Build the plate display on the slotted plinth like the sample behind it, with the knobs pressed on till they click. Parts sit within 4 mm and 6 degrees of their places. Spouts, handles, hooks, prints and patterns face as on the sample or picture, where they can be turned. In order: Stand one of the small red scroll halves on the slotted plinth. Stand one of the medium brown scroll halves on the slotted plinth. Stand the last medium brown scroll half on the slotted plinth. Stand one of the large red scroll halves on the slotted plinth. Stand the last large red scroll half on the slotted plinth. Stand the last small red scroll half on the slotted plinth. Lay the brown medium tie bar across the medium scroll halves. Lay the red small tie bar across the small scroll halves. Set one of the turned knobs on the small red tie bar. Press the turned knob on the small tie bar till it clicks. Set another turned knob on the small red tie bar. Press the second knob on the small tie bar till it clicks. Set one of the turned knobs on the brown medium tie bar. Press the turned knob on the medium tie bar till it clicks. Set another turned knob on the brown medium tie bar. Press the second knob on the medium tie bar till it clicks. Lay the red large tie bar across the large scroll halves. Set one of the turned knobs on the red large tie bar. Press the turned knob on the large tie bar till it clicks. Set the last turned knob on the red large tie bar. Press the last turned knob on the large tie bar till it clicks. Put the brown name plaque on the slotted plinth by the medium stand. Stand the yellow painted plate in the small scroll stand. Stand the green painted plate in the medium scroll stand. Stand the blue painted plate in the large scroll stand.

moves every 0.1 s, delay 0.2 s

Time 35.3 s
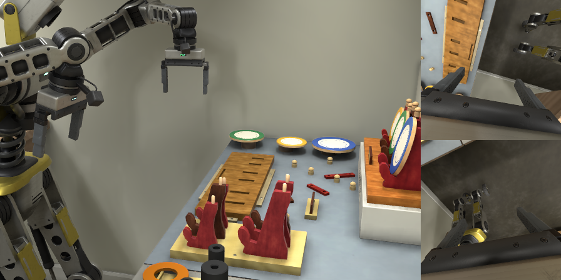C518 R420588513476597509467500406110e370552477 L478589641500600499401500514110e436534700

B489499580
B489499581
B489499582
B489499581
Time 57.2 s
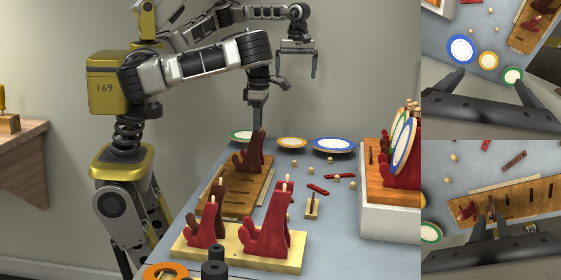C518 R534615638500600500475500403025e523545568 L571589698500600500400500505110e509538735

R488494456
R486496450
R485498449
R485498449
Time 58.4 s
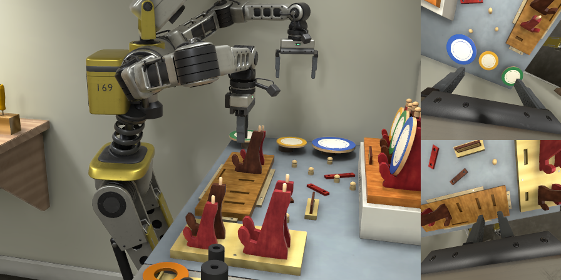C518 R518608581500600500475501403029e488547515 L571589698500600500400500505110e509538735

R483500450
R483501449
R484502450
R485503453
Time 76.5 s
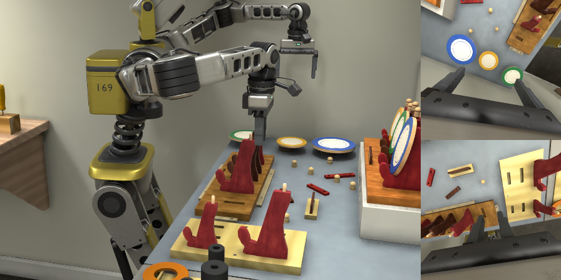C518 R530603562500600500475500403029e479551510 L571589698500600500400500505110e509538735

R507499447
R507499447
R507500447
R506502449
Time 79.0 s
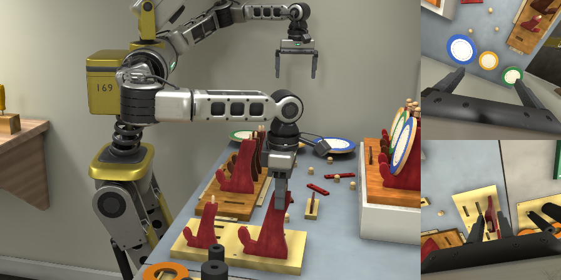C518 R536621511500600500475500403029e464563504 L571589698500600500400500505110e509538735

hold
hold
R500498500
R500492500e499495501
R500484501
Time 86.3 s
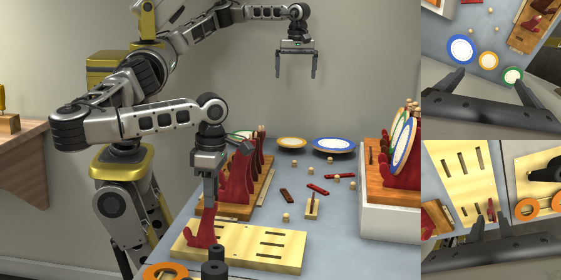C518 R498626520500600500475500403029e428577508 L571589698500600500400500505110e509539735

R500511500
hold
hold
R500499500500500500471
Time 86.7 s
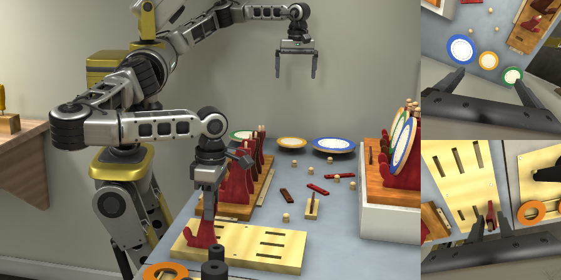C518 R498633520500600500475500403029e427576508 L571589698500600500400500505110e509539735

hold
R500500500
hold
hold
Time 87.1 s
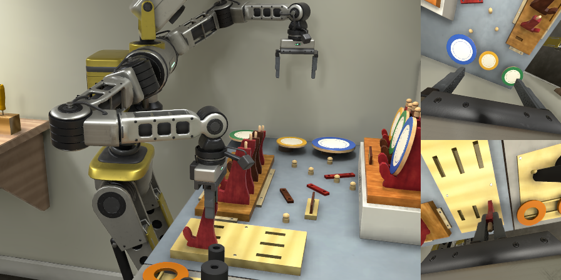C518 R498633520500600500475500403011e427576508 L571589698500600500400500505110e509539735

hold
R500491500e500505501
R500482502
R503476509
R505474518
R509469530
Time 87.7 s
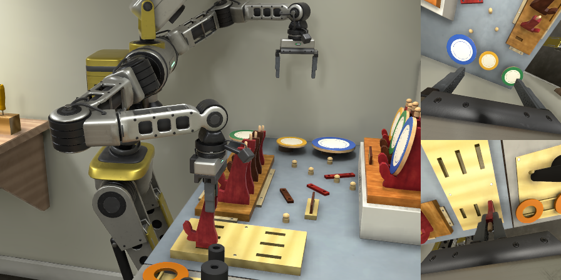C518 R499628521500600500474500403011e427577508 L571589698500600500400500505110e509538735

R511466538
R512465542
R513466543
R513467543
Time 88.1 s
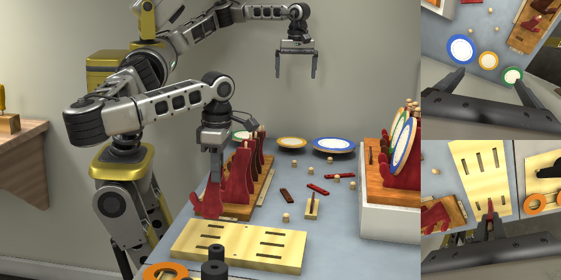C518 R502614535500600499475500403011e436573505 L571589698500600500400500505110e509538735

R512468544
R512468545
R513469546e548464509
R513472547e546461515
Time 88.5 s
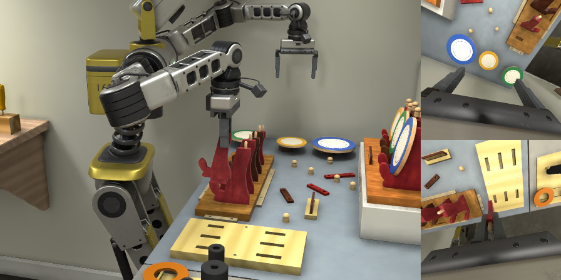C518 R508599554500600499475499403011e456563503 L571589698500600500400500505110e509538735

R512475548501500500500e545462522
R511479550e544465527
R511484552e543467532
R513489554e542470537
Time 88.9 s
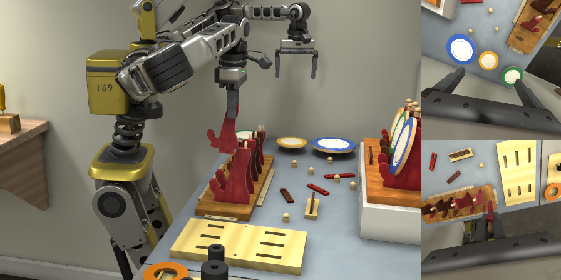C518 R513588574500600500475500403011e477546510 L571589698500600500400500505110e509538735

R515492554e540475541
R516494554e536480544
R517496554e533483547
R517498553e530487549
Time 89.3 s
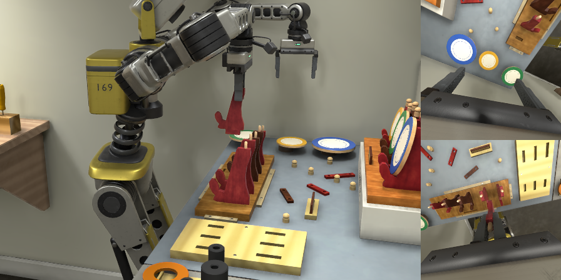C518 R518583597500600500475500403011e495533526 L571589698500600500400500505110e509538735

R518499553e526491550
R519499553e523494551
R519499553e519497552
R519502553e516500552
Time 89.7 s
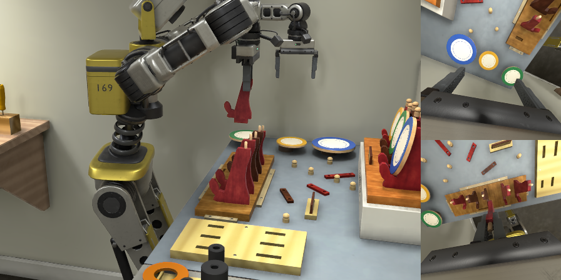C518 R525582621500600500475500403011e508527548 L571589698500600500400500505110e509538735

R520505552
R520511551
R519518549
R518526545
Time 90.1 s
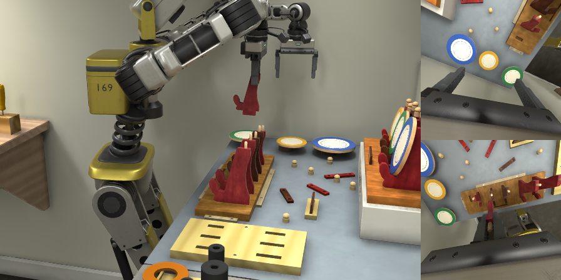C518 R533583644500600500474500403011e515527571 L571589698500600500400500505110e509538735

R516534540
R514542533
R512548526
R509552518
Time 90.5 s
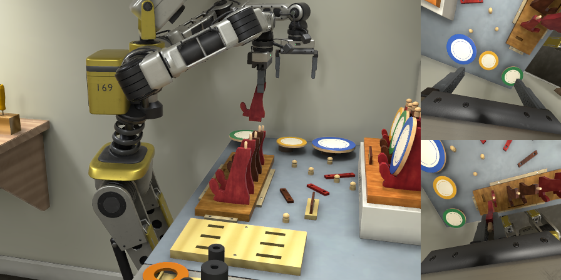C518 R539595663500600500475500403011e518535592 L571589698500600500400500505110e509538735

R507552511
R505545505500500500500
R502535502
R501524501
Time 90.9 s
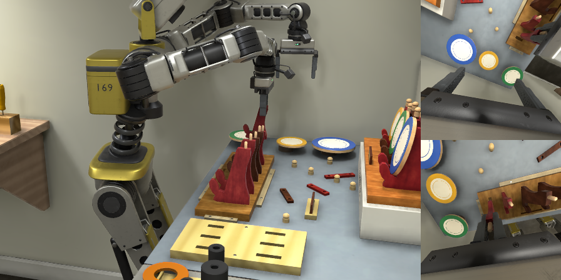C518 R542617670500600500475500403011e520547602 L571589698500600500400500505110e509538735

R501516500
R500508500
R500502500
hold
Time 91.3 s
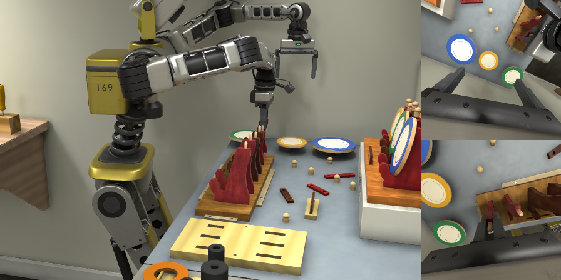C518 R543626671500600500474500403011e521554604 L571589698500600500400500505110e509538735

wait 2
R500504499
R500509499500499500500
R500511500
R501510500
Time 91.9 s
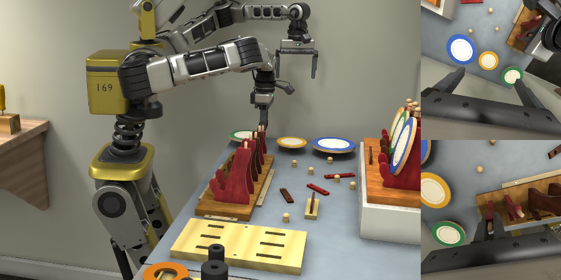C518 R543628671500600500475500403011e521554604 L571589698500600500400500505110e509538735

R500510500
R500514500
R500513500
hold
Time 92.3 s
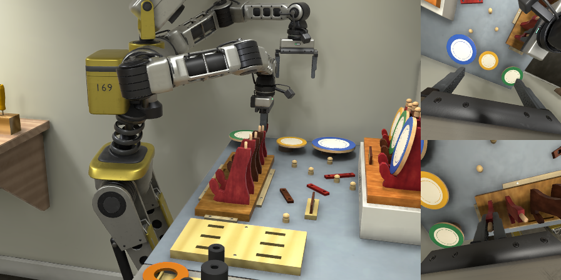C518 R543630671500600500475500403011e521556605 L570589698500600500400500505110e509538735

hold
R499513500
R499515500
R499516500
R500516500
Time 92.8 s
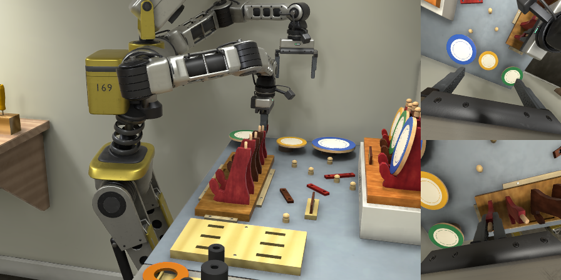C518 R543631671500600500475500403011e521557605 L570589698500600500400500505110e509538735

hold
hold
hold
R499506500
R499501500500500499512
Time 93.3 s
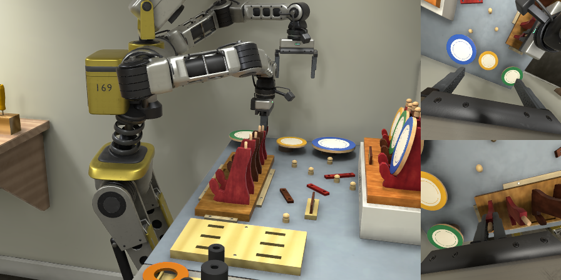C518 R543632671500600500475500403011e521558605 L570589698500600500400500505110e509538735

R499500500
hold
hold
hold
